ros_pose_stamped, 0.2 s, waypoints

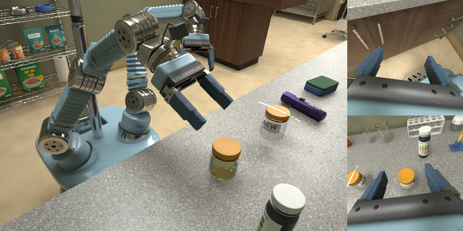R 680 -61 1051, 87 12 -47, 13 -99 0, 84. L 352 258 942, 60 -45 -66, -56 -83 5, 94. Camera 923 -387 1312, -60 56 -57, 67 74 3
right_pose: {position: {x: 0.6798, y: -0.0607, z: 1.0514}, orientation: {x: -0.856, y: -0.056, z: -0.513, w: 0.036}}
right_gripper: {position: 0.0840}
left_pose: {position: {x: 0.3520, y: 0.2579, z: 0.9421}, orientation: {x: 0.873, y: -0.258, z: 0.388, w: 0.144}}
left_gripper: {position: 0.0940}

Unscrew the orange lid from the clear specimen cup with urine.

right_pose: {position: {x: 0.6991, y: -0.0568, z: 1.0247}, orientation: {x: -0.856, y: -0.056, z: -0.513, w: 0.035}}
left_pose: {position: {x: 0.3522, y: 0.2581, z: 0.9419}, orientation: {x: 0.873, y: -0.258, z: 0.388, w: 0.144}}
